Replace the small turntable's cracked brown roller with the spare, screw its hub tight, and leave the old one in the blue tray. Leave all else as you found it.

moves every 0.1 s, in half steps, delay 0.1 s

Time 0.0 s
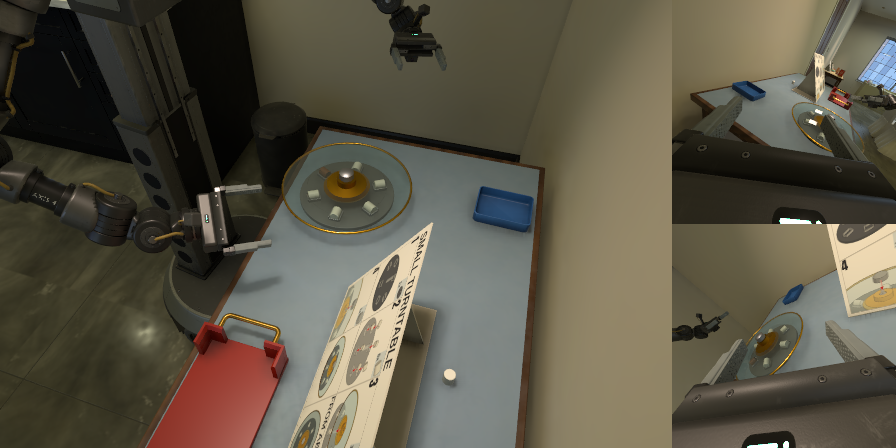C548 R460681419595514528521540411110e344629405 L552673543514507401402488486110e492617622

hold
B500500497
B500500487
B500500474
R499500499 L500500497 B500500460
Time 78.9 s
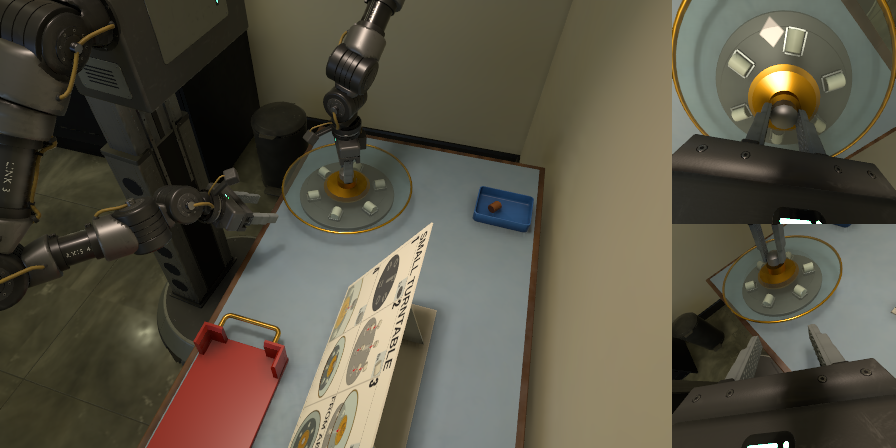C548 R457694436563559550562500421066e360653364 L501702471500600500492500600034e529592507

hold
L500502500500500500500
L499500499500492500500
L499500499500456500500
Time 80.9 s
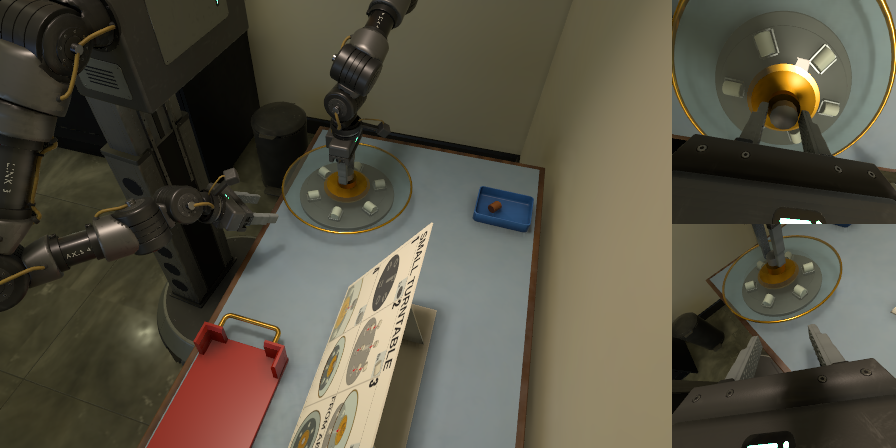C548 R457694436563559550562500421066e360653364 L501702471500600500478500402043e530608518

L500498500500380500500e499502499
L499500501501380501500e500498497
L500498500501382501500
L500500500501382501500e499502499
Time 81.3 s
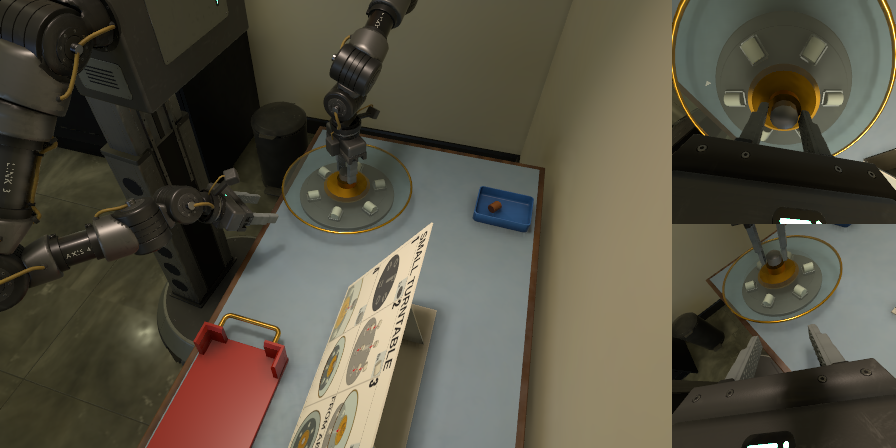C548 R457694436563559550562500421066e360653364 L501702471500600500556500417043e530608517

L499500501500380500500e501494499
L500500500500382500500
L500500500500382500500e500502500
L500500500500382500500e501494499
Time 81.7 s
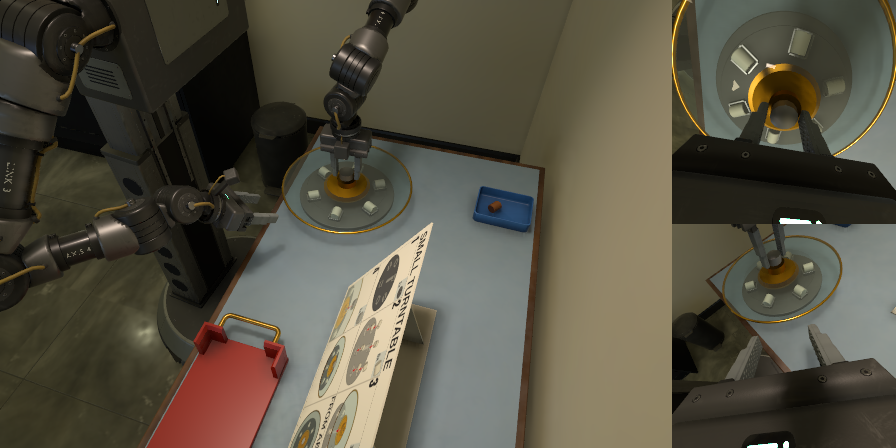C548 R457694436563559550562500421066e360653364 L501702471500600500600500492043e530608517

L500498500500388500500
L500498500500424500500
hold
L500500500500494500500
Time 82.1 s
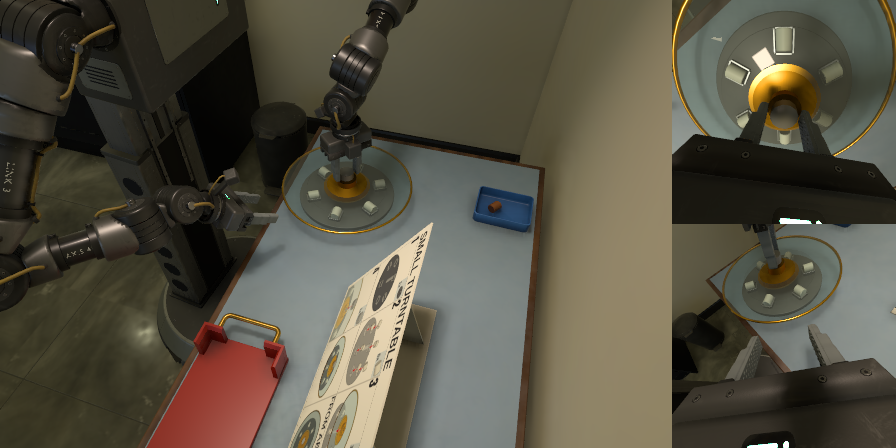C548 R457694436563559550562500421066e360653364 L501702471500600500586500551043e530608517

L500500500500500500480
hold
hold
hold
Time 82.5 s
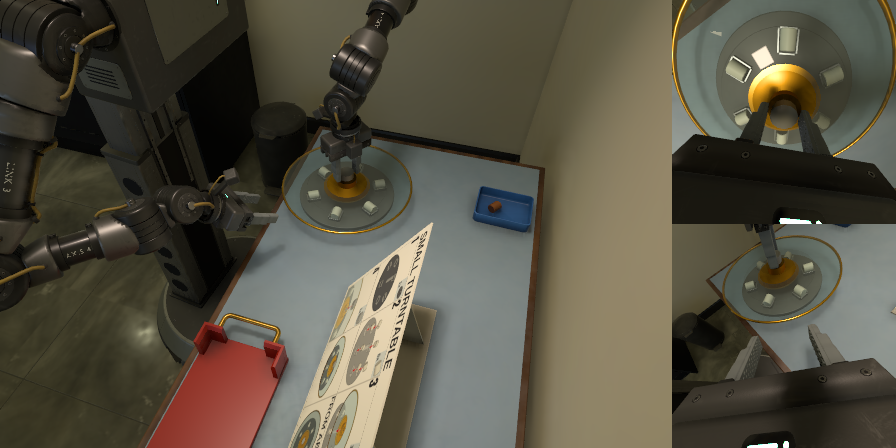C548 R457694436563559550562500421066e360653364 L501702471500600500585500553035e530608517

hold
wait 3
L499500501500544500500e501488493
L499500501500590500500
L499500501500618500500
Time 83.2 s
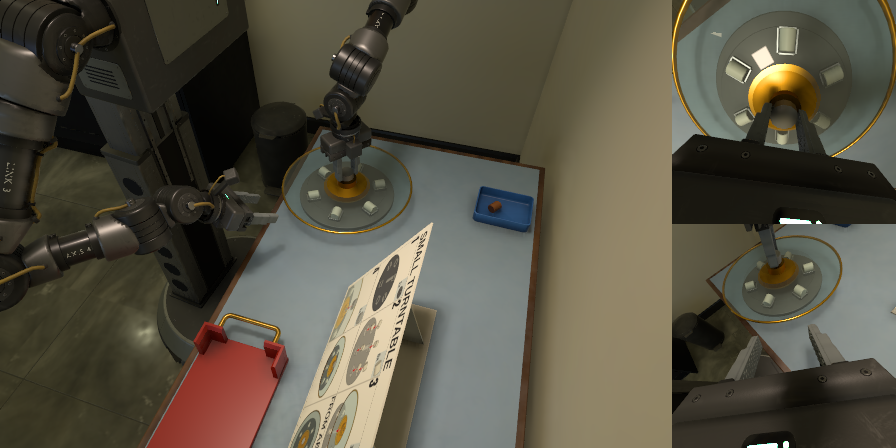C548 R457694436563559550562500421066e360653364 L501702471500600500588500547034e530607517

L500500500500620500500e501476487
L500500500500620500500
L500500500500620500500
L500500500500620500500
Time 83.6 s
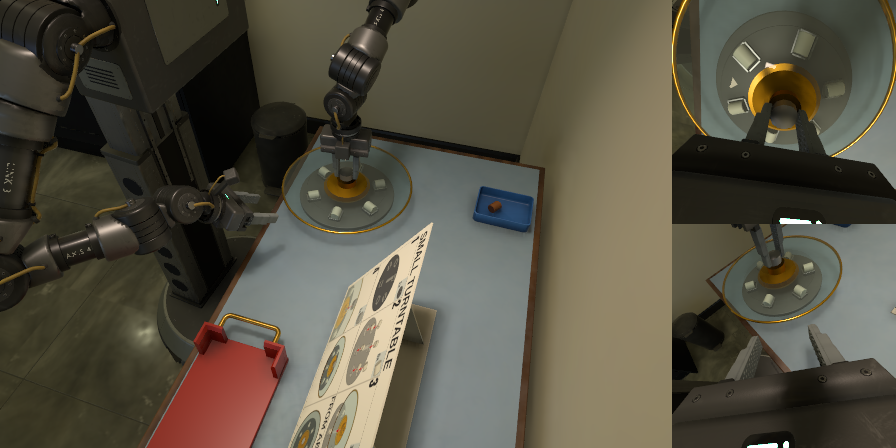C548 R457694436563559550562500421066e360653364 L501702471500600500595500469034e531603514

L500500500500620500500e500476486
L500500500500620500500
L500500500500618500500
L500500500500618500500e498476484
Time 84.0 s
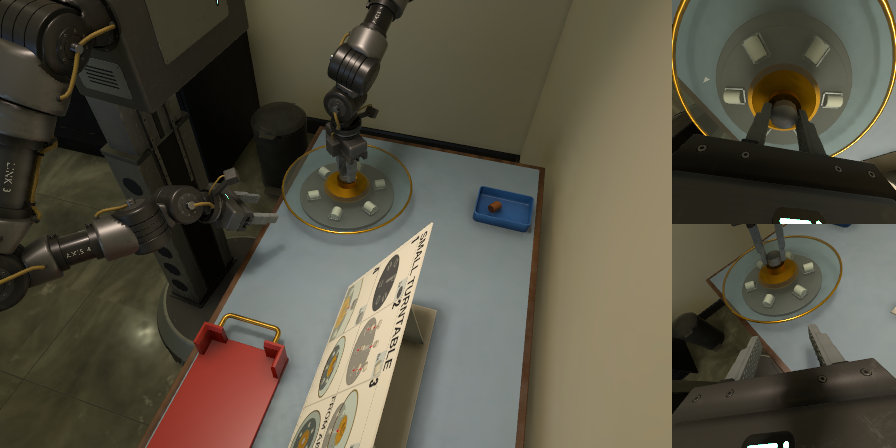C548 R457694436563559550562500421066e360653364 L501702471500600500543500410034e530599512

L500500500500620500500
L500500500500620500500e498486490
L500500500500620500500
L500500500500618500500
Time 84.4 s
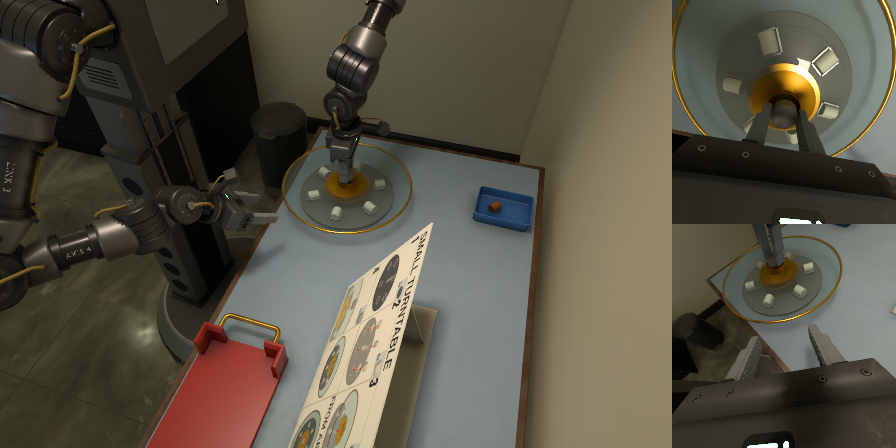C548 R457694436563559550562500421066e360653364 L501702471500600500465500406034e530595509

L500500500500620500500e501504504
L500500500500618500500
L500500500500620500500
L500500500500618500500e501504504
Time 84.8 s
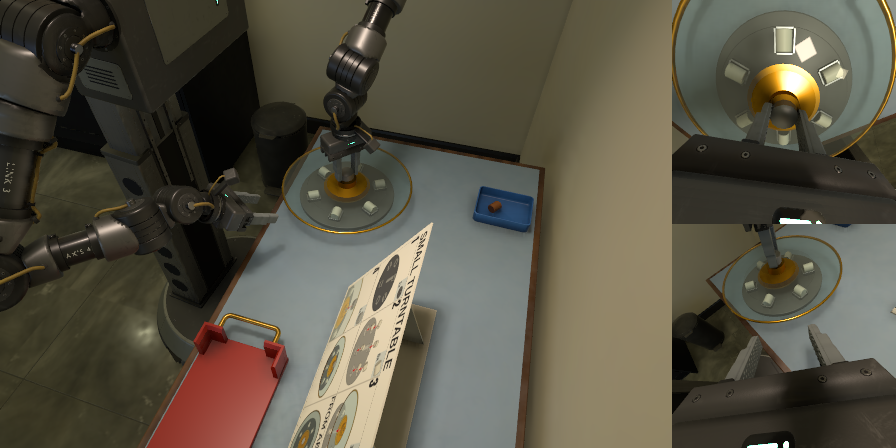C548 R457694436563559550562500421066e360653364 L501702471500600500408500460034e530595509

L500500500500618500500
L500500500499618501500e503504508
L500500500499620501500e500498500
L500500500500620500500
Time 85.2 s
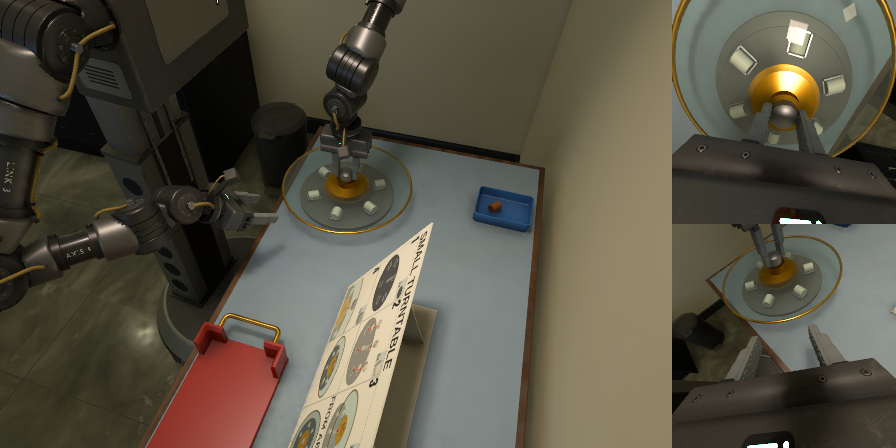C548 R457694436563559550562500421066e360653364 L501702471500600500412500547034e530595509

L500500500500618500500e501504504
L500500500500612500500
L500500500500600500500
L500500500500572500500
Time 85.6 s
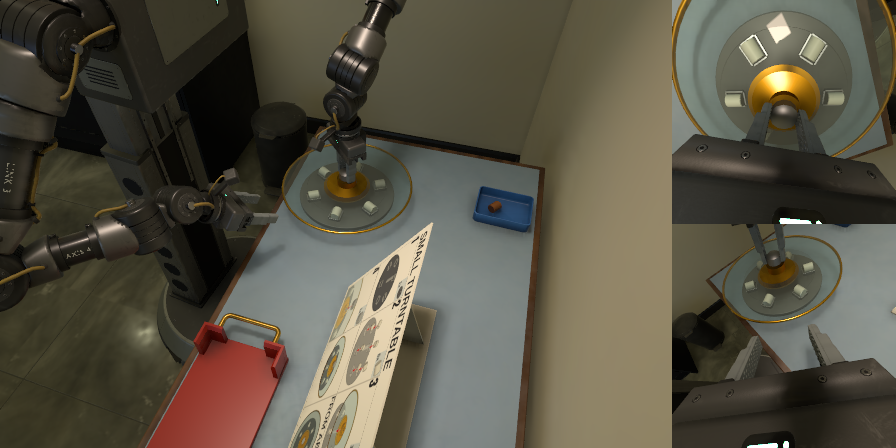C548 R457694436563559550562500421066e360653364 L501702471500600500462500592034e530595509

L500500500500540500510
L500500500500516500509
hold
hold
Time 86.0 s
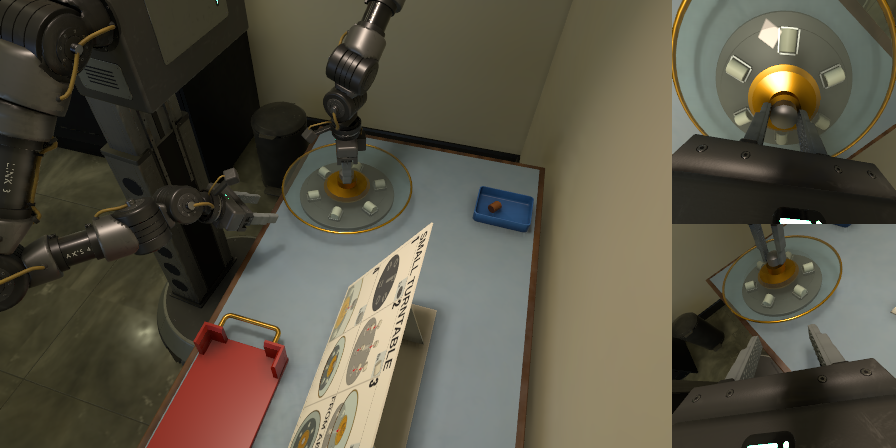C548 R457694436563559550562500421066e360653364 L501702470500600500496500600044e530593508

L499500501500494500500
L499500501500456500500
L500500500500414500500
L500500500500386500500
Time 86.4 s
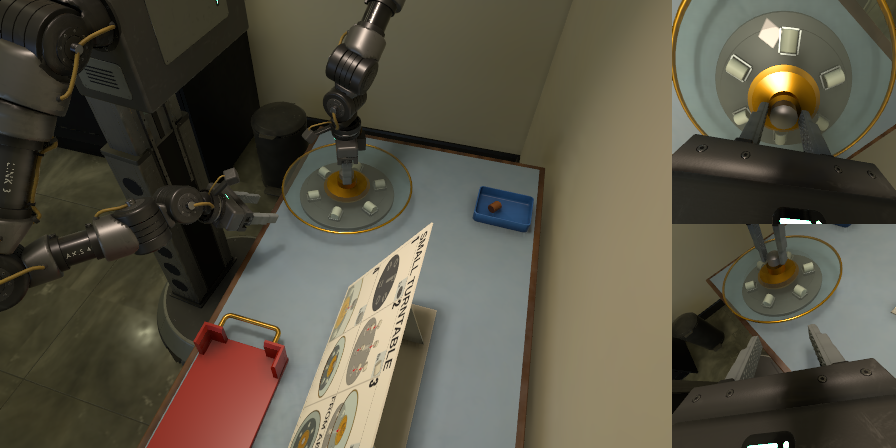C548 R457694436563559550562500421066e360653364 L501702471500600500479500598043e530595509

L500500500500380500500
L500500500500382500500
L500500500500380500500
L501500501500380500500e502520516
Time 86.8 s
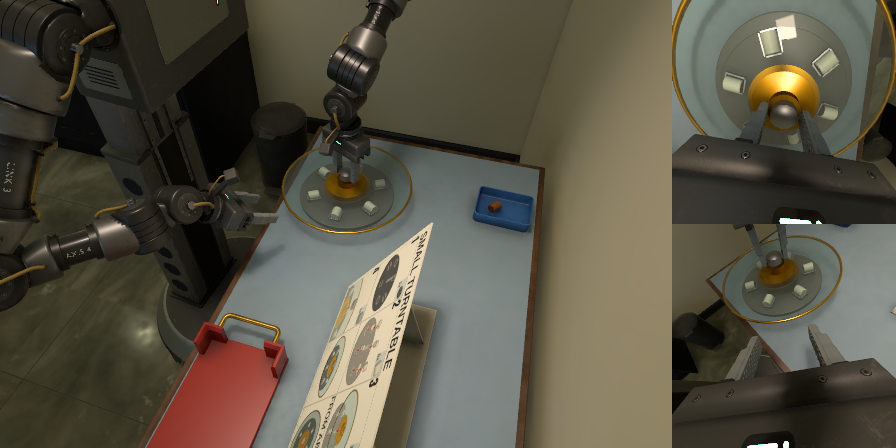C548 R457694436563559550562500421066e360653364 L501702471500600500415500553043e530600513

L500500500500382500500
L500500500500382500500
L500500500500380500500
L499500501500380500500
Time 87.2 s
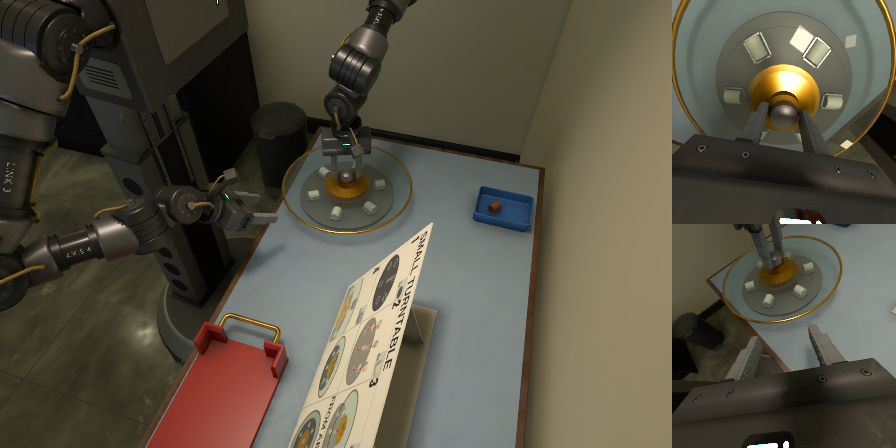C548 R457694436563559550562500421066e360653364 L501702470500600500401500485043e531603515

L500500500500380500500e497520509
L500500500500382500500
L500500500500380500500
L499500501500382500500e499502499
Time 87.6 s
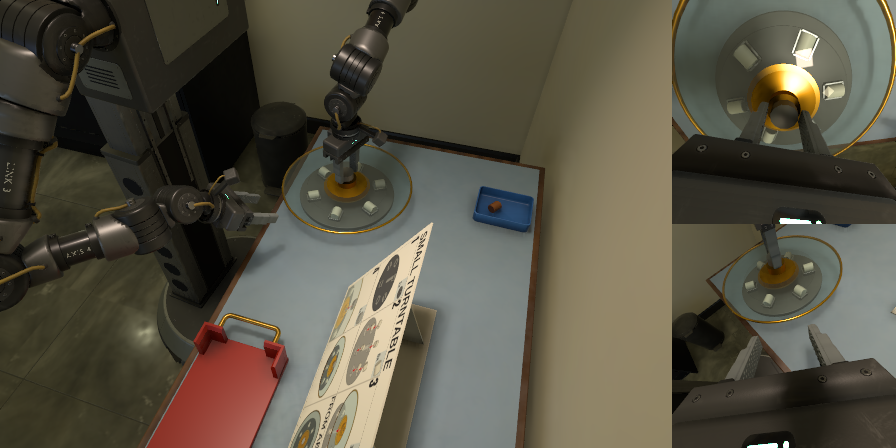C548 R457694436563559550562500421066e360653364 L501702470500600499443499418043e530607517

L500500500500380500500e500494494
L501500499501382499500
L499500501501380501500e500494494
L499500501501382501500
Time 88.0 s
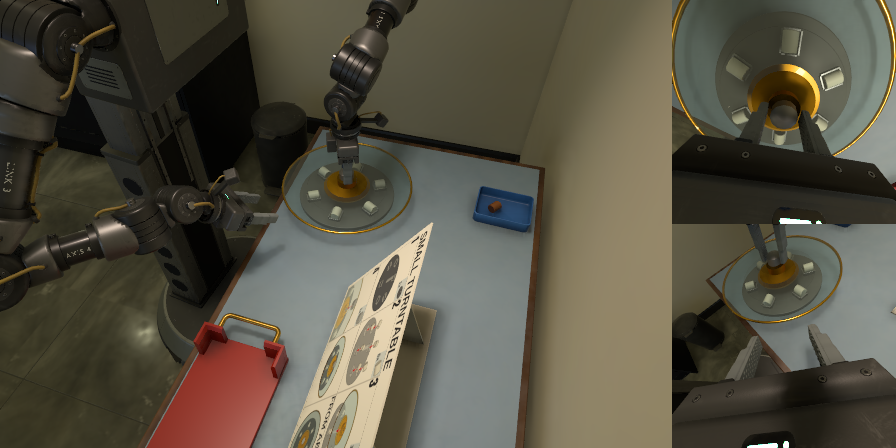C548 R457694436563559550562500421066e360653364 L501702471500600500519500402043e530608517

L501498501500380500500e501500504
L499502501500380500500e500500500
L500500500500380500500e501494499
L500500497500380500500
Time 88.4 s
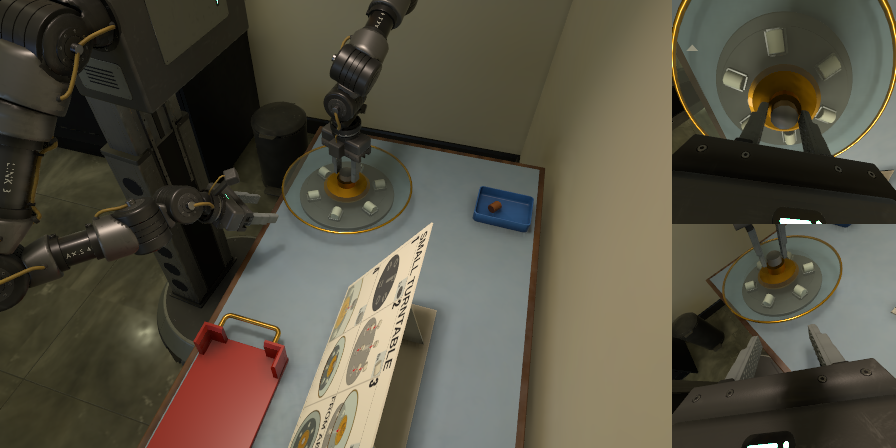C548 R457694436563559550562500421066e360653364 L501702471500600500589500454043e530607517

L500500500500380500500e501498501
L500500500500382500500e501496499
L500498500500390500500
L499500501501426501500
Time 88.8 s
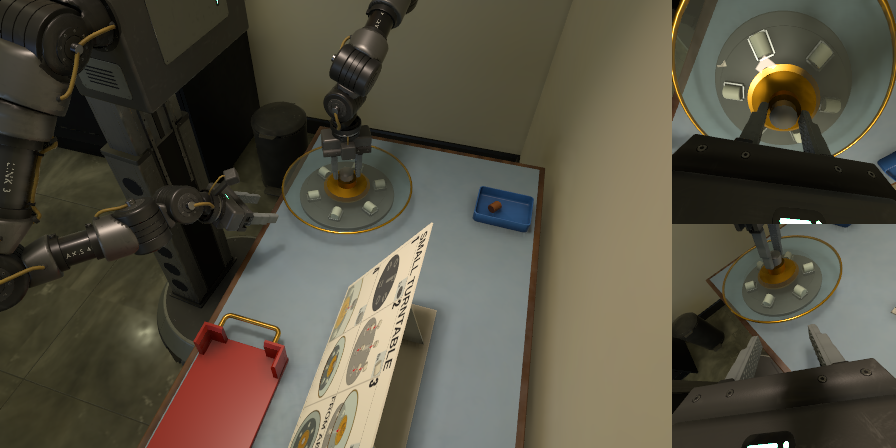C548 R457694436563559550562500421066e360653364 L501702471500600500597500523043e530607517

L500500500500466500500
hold
L500500500500500500480
hold
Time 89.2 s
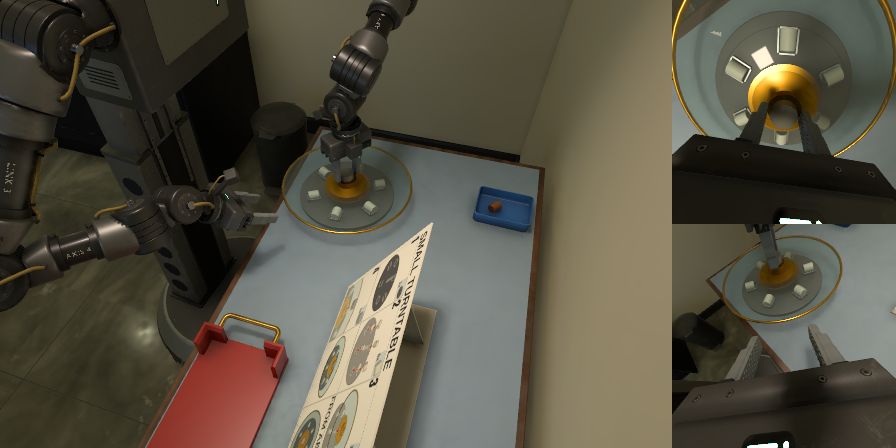C548 R457694436563559550562500421066e360653364 L501702471500600500584500554043e530609517

hold
hold
hold
hold
L500500500500544500500
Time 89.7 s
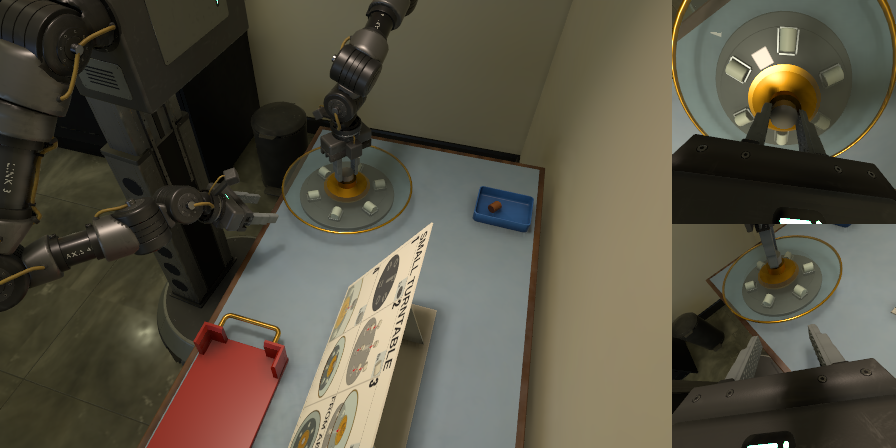C548 R457694436563559550562500421066e360653364 L501702471500600500585500553034e530609517

L500500500500590500500e503480491
L500500500500618500500
L500500500500618500500
L500500500500618500500e503476489
